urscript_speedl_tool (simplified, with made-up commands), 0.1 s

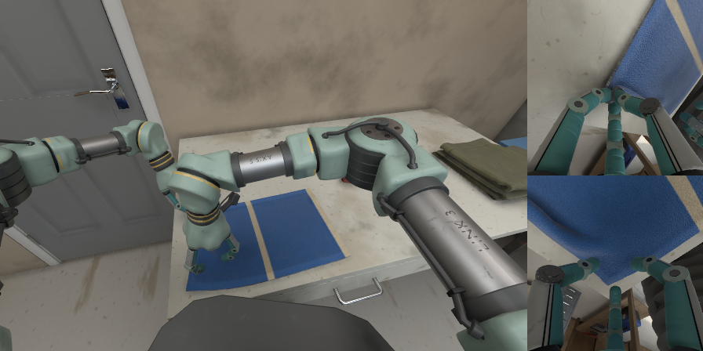R -121 485 259, -6 100 -2, 46 1 -89, 47, tips 0 -31 146, 27 16 147, -27 16 147. L -204 518 426, 40 88 -24, 90 -43 -9, 0, tips 0 4 147, 9 -7 149, -5 -4 149. Base. Head 6 42. Camera 1331, 0 67 74, 100 0 0

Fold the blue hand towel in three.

right: speedl(in_tool([-0.055, 0.003, 0.017, 0.00, 0.00, 0.00]), a=5)
right: rq_move(171)
right: set_thumb([0.000, 0.000, 0.000])
right: set_index([0.000, 0.000, 0.000])
right: set_middle([0.000, 0.000, 0.000])
left: speedl(in_tool([0.000, 0.000, 0.000, 0.00, 0.00, 0.00]), a=5)
left: rq_move(173)
left: set_thumb([0.000, 0.000, 0.000])
left: set_index([0.000, 0.000, 0.000])
left: set_middle([0.000, 0.000, 0.000])
set_base([0.000, 0.000, 0.00])
set_head([0.00, 0.00])
